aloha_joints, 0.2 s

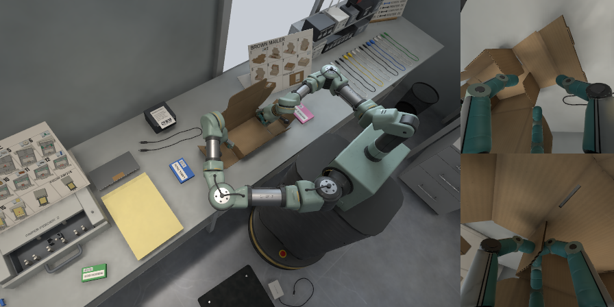R joints 85 19 -95 110 -156 107 153, 516 -32 43, 42 -2 -91, 6 100 0, 0, tips 0 -12 131, 2 2 132, -7 3 132. L joints 79 54 -68 95 -120 113 89, 511 278 122, 1 -29 -96, 9 95 -29, 70, tips 0 43 145, 37 -21 145, -38 -21 145. Torso joints 295. Base. Camera 102 771 1190, 28 -40 -87, -67 -73 12
[1.382, 0.935, -1.183, 1.658, -2.092, 1.968, 1.554, 0.49, 0.000, 0.043, 0.145, 0.037, -0.021, 0.145, -0.038, -0.021, 0.145, 1.476, 0.328, -1.654, 1.923, -2.723, 1.864, 2.664, 0.00, 0.000, -0.012, 0.131, 0.002, 0.002, 0.132, -0.007, 0.003, 0.132, 0.295, 0.000, 0.000, 0.000]

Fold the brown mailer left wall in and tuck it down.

[1.256, 1.020, -1.113, 1.459, -1.910, 1.864, 1.294, 0.50, 0.000, 0.043, 0.146, 0.038, -0.022, 0.146, -0.038, -0.021, 0.146, 1.461, 0.328, -1.658, 1.910, -2.722, 1.854, 2.661, 0.09, 0.000, 0.003, 0.120, -0.019, -0.011, 0.108, 0.016, -0.009, 0.109, 0.295, 0.000, 0.000, 0.000]
